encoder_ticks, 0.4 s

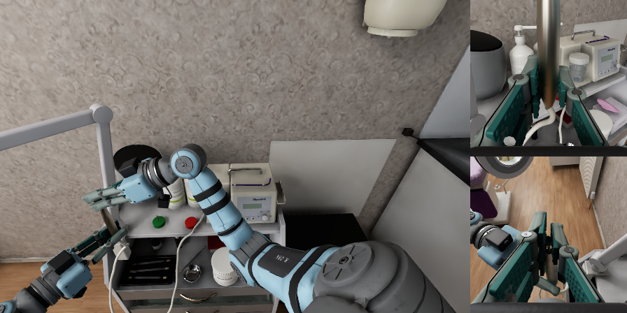R joints 35 13 107 55 -83 -20, 539 -112 1071, 62 68 -40, 71 -70 -8, 4. L joints 45 -12 33 85 -67 -102, 537 -116 949, 22 -98 -3, -98 -22 0, 16. Torso joints 347. Camera 80 -64 1443, 55 -59 -59, -73 -68 0
2441,2195,3264,2671,1102,1818,4,2556,1915,2423,3013,1280,890,16,347

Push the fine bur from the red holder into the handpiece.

2451,2193,3266,2668,1087,1828,0,2556,1915,2425,3014,1279,893,0,347
